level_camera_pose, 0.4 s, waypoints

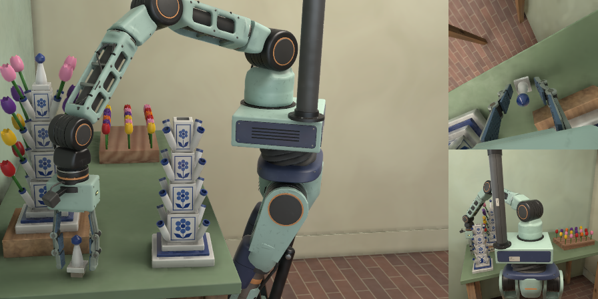R -299 604 1158, 0 100 0, -100 0 5, 58. Base. Camera 643, 1 29 96, 100 -3 0
R425651540500600500400500505058 B500500500

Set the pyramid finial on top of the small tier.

R425651540500600500400500505015
